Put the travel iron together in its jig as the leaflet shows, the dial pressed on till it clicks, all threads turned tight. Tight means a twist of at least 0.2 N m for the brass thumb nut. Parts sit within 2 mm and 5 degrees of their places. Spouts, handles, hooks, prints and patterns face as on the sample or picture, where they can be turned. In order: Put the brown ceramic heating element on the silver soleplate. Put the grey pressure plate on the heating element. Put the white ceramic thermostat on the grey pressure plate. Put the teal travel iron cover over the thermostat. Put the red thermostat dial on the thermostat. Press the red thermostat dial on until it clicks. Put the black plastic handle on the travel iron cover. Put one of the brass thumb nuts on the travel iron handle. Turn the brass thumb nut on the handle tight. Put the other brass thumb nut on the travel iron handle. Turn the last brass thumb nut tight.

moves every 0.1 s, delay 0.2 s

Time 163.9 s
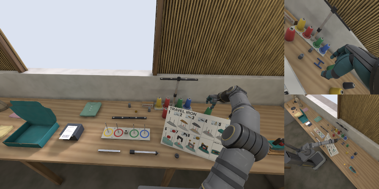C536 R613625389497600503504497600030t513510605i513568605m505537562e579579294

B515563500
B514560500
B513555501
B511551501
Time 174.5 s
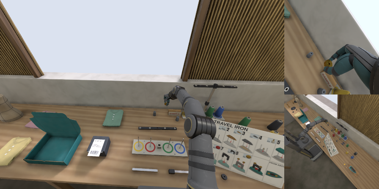C536 R547641409501600500476500597011t513523604i513555605m505538553e551582307

B473500496
B470500496
R500499497 B480500497
B493499499
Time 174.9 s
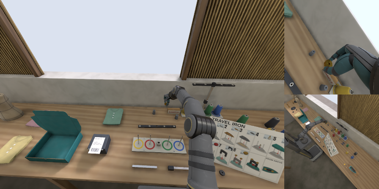C536 R551645415501600500476500597011t513523604i513555605m505538553e555587314

B500495500
B499490500
B497484500
B495479500
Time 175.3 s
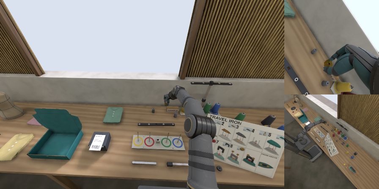C536 R550638411501600500476501597011t513523604i513555605m505538553e554579309

B494474500
B493470500
B493465500
B492461500
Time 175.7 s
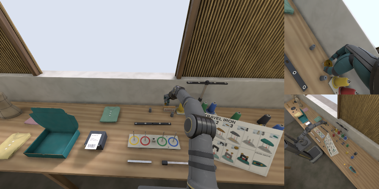C536 R550642413501600500476500597011t513523604i513555605m505538553e553583311

B491456500
B489452500
B489447500
B488444499
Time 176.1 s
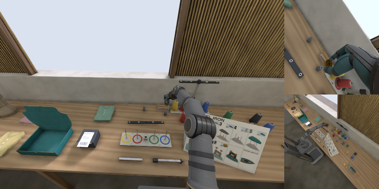C536 R553645415501600500475500597011t513523604i513555605m505538553e556586313

Rt502513497 B487440500
B486437500
B486434500
B485431499
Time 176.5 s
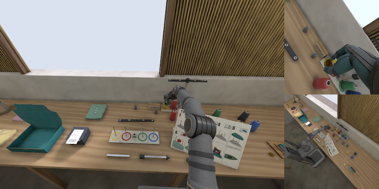C536 R553643413501600500475500597011t513523604i513555605m505538553e555584312

B485429500
B484427500
B484425500
B484423500
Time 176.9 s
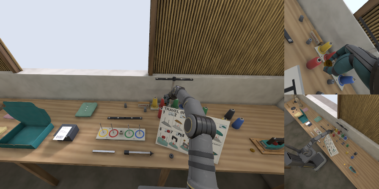C536 R552649409501600500476500597011t514523604i513555605m505538553e552590308

B484422500
B483421500
B483421500
B483420500
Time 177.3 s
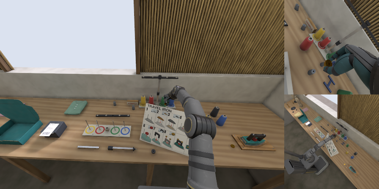C537 R558644413501600500475500597011t514523604i513555605m505538553e559586312

B483421500
B483421500
B483422500
B483423500
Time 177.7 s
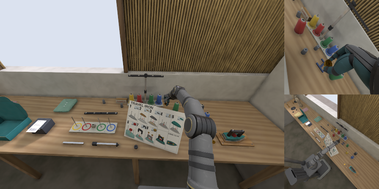C537 R551645413501600500476500597011t514523604i513555605m505538553e552586312

B484425500
B485427500
B485429500
B485431499
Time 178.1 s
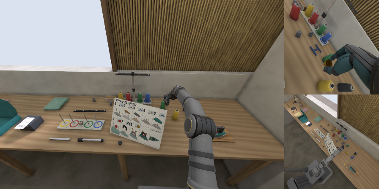C537 R552644412501600500474500597011t514523604i513555605m505538553e554585312

B485434499
B486437500
B487441500
B488444500
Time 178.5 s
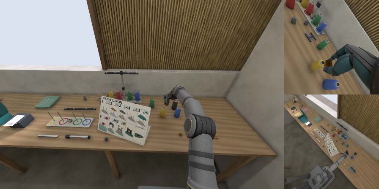C536 R552643410501600500478500597011t514523604i513555605m505538553e551584309

B489448500
B490451500
B491456500
B492460500
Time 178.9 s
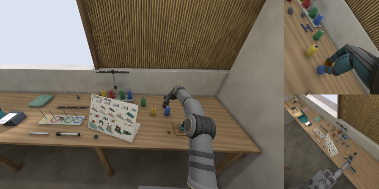C536 R551641415501600500475500597011t514523604i513555605m505538553e553582314

B493465500
B493470500
B494475500
B495479500
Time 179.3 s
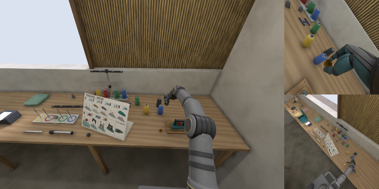C536 R549642415501600500475500597011t514523604i513555605m505538553e552583313

B497484500
B498490500
B499495500
Rt500513496
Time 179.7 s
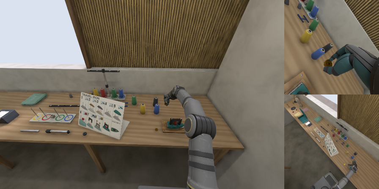C536 R549643414501600500476500597011t514523604i513555605m505538553e553585312

hold
hold
R507506492
R514513483501501500500
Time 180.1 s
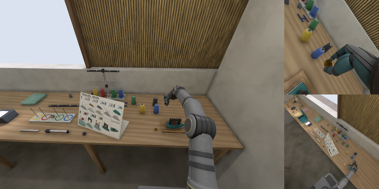C536 R552643414501600500477500597011t513523604i513555605m505538553e556584312

R523522469
R528528461502502500500
R527533460
R523535465
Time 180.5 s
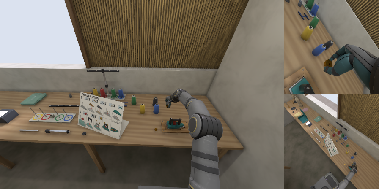C536 R556647409501600501477499597011t513523604i513555605m505538553e558581310

R515533476500501501500
R508528487
R503519495
R501511499500500500500
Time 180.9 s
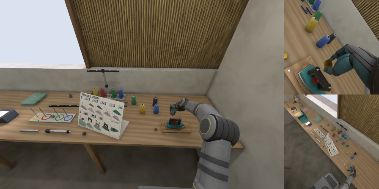C536 R563657399501600502479498598011t513523604i513555605m505538553e565576304

hold
hold
hold
hold
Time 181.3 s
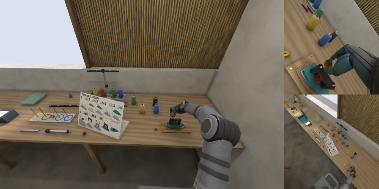C536 R563660398500600502479498598011t513523604i513555605m505538553e566577304

R500503500
R500505500
R500507500
R500508500
R500508499
R501507499
